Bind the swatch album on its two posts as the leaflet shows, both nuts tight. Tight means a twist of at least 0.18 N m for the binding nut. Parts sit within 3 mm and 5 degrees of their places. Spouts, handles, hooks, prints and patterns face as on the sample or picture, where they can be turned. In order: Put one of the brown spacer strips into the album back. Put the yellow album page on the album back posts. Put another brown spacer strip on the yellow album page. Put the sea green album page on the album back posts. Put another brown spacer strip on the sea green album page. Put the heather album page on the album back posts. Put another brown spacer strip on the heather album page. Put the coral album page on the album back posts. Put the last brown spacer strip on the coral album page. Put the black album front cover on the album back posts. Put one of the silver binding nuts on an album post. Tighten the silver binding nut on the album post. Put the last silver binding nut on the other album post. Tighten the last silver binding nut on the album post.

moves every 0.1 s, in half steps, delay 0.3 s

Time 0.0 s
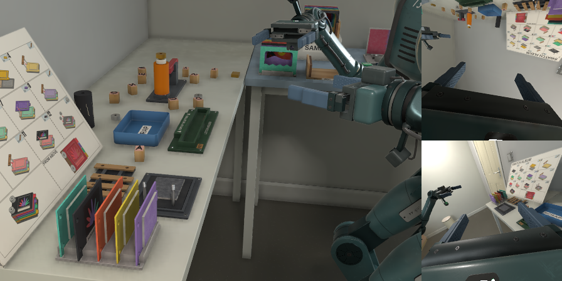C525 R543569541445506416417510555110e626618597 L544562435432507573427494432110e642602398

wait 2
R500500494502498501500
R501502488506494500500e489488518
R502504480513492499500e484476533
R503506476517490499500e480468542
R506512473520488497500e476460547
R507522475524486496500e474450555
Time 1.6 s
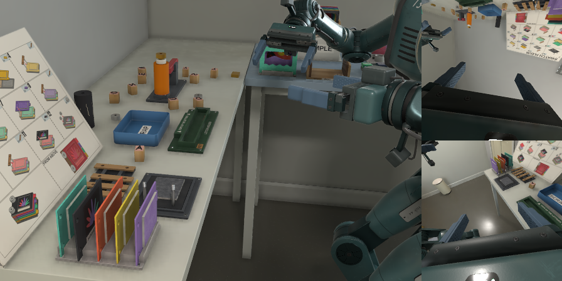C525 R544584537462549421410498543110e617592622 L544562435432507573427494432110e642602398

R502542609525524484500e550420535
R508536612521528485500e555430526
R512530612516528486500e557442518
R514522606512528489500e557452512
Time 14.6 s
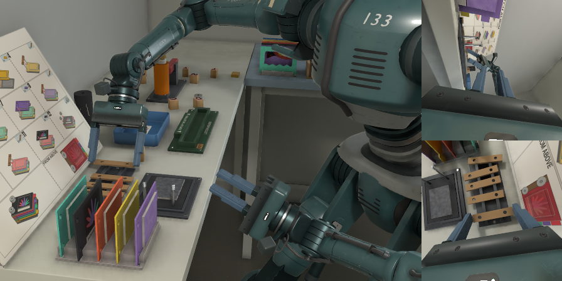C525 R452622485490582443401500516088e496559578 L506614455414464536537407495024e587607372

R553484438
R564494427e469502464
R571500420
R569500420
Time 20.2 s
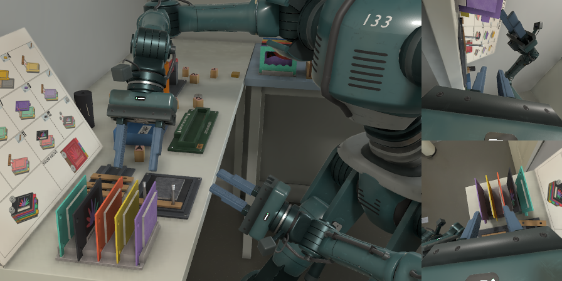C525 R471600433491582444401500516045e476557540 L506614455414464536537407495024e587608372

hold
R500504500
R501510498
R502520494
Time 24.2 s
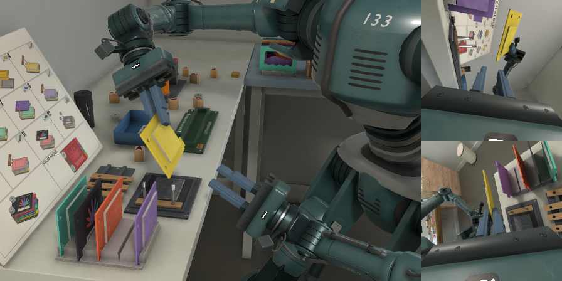C525 R482587452536567435419556513007e483560559 L506610454418456535545411493024e586607373

R513502529495500480500 L497470495503500520500
R506500516497500489500 L498476493501500517500
R502500507 L499482496503500511500
R501500502501500498500 L501490498502500507500
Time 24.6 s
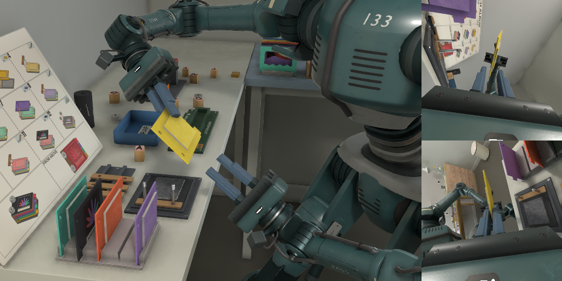C525 R486587462550555433434574511007e488562567 L506603453425443533558419490024e582606373

L498496499
L498498499
hold
hold
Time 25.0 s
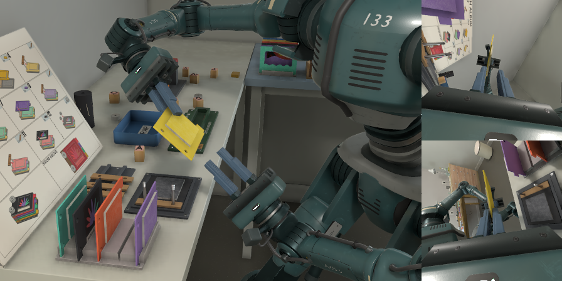C525 R487587463552552432437577511007e490562569 L505600452430437533564424489024e580606374

hold
L491496504500500500491
L479490507
L465482513502502501500
L456478517
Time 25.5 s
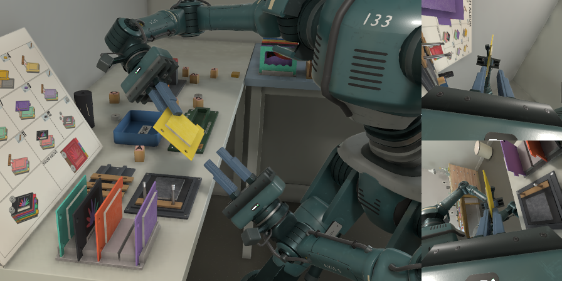C525 R487587463552552432437577511007e490562569 L505600452430437533564424489024e580606374

L458476515500502500500
L468480512
L479486509
L488490505500500500500
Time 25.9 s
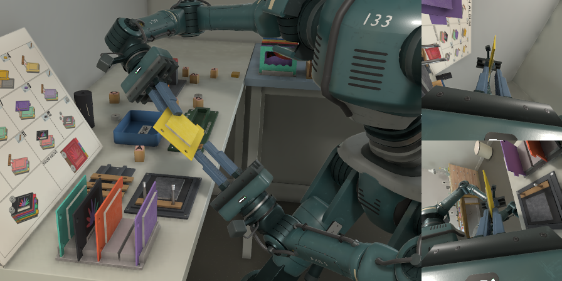C525 R487587463552552432436576511007e490562569 L498597454430436533564424488015e576606376

hold
hold
L500500500500500500485
hold
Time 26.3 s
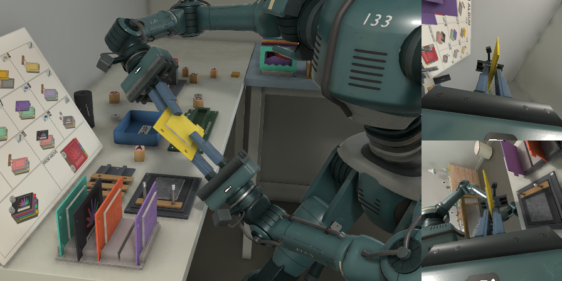C525 R487587463552552432436576511007e490562569 L493593456431436533564424488015e572605378

hold
R500500500500500500497
R500500500500500500517
hold
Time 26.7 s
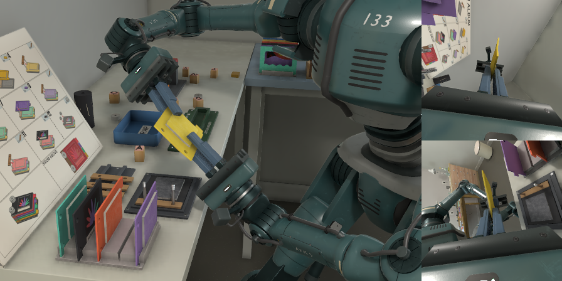C525 R487587463552552432436576511007e490562569 L493593456431436533564424488007e572605378

hold
hold
L502502501
R493494509 L507506498
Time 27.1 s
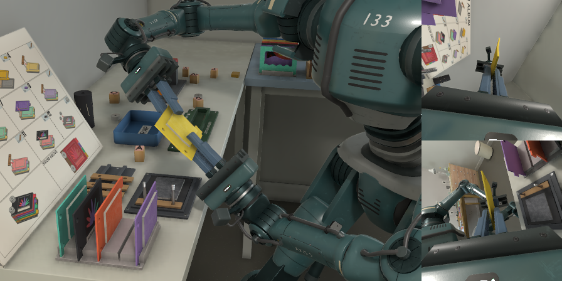C525 R487587463552552432436576510017e490562569 L493593456431436533564424488006e572605378

R487486517 L512510495e502496494
R478480525501500502500 L517516492
R475480528501500504500 L519520491
R481492517502500509500 L511518497500500494500
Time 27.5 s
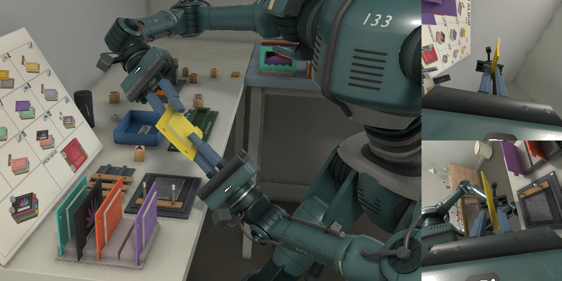C525 R487587464552552432436576510024e490562570 L494594456431436533564424488006e572605378

R489506503503498518500 L501512504498500487500
R494518490504498524500 L490510512495500480500
R496526484504500528500 L485514517496498472500
R495528482506500531500 L481516522495498467500
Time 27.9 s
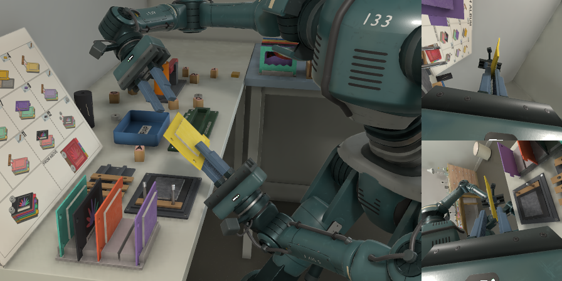C525 R482583469550555433434574511024e491560572 L497597455429438534563423488006e574605376

R495528482506500531500e493490494 L481518524493500465500
R495528482506500531500e493490494 L481516524494500463500
R494526484506500531500 L483516522494498463500
R497526482506500531500 L485516523493498465500e490498507
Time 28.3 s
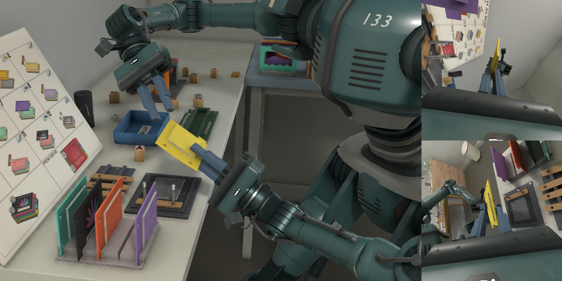C525 R481588466538566435420559513024e490560570 L494600458419454535547412492006e577606376

R497526482504500530540 L485518523495498465500
R495526482504500530540 L486516521494500469500
R494526484506500529540 L487516515495500474500
R494524484506500529540 L493516510497500482500
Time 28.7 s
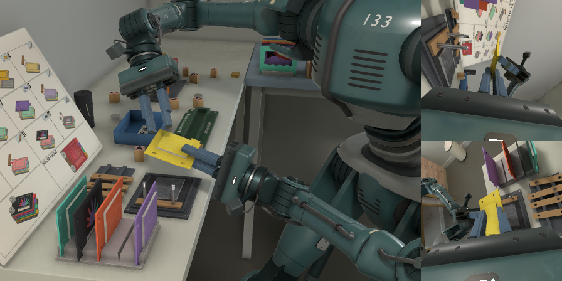C525 R480594462521576438409538515024e489559569 L490604463409479536521402496006e577607377

R494524484504500530540 L496518505498498491500
R496520484503500526540 L499516502499500496500
R495514488505500520538 L500512500501500498500
R496510493502500513500
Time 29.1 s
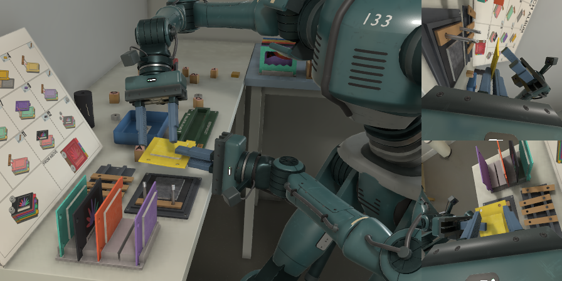C525 R479600458504581441403517516053e486559565 L488607467407498537502400500006e571605378

R499506498502500507500 L500502500
hold
R500500500499500502500
hold
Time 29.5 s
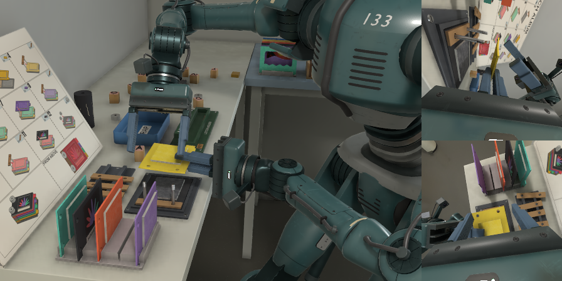C525 R478603456491582443401501516089e485560562 L488610467407500537500400500006e572606379

hold
L499504498
R498502501 L498508493
R492504506 L496514486500502500500
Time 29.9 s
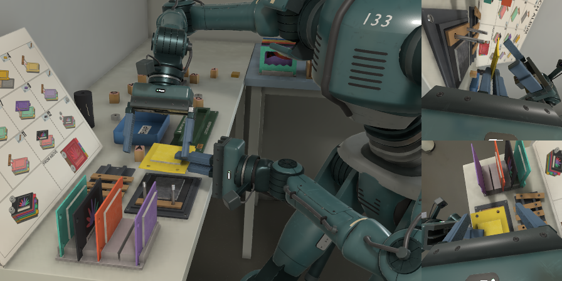C525 R478603456490582443401499516100e485560562 L488610467407500537500400500006e572606379

R481510515 L494518484
R465518529501502498500 L494518484
R448526543501504498500 L495514488
R432532556500504500500 L495508495
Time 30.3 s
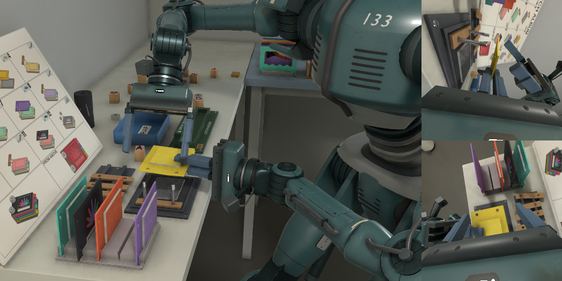C525 R477604456490582443401499516100e485560563 L487611466407499537501400500006e573606378

R427536560500504500500 L499506498
R430534555500504500500 L500506500501502498500
R441528546500504500500 L500510500
R460520532 L499516498499500496500
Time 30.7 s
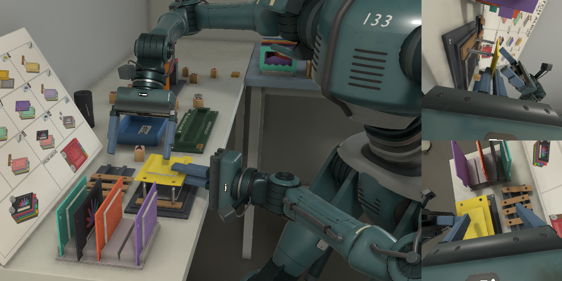C525 R466609465489582444402500518100e489561569 L486614463407499538501400500006e574606377

R477512521 L500524500498500491500
R491504508 L500528500497500489500
L500528500497500489500
L500520500498500491500
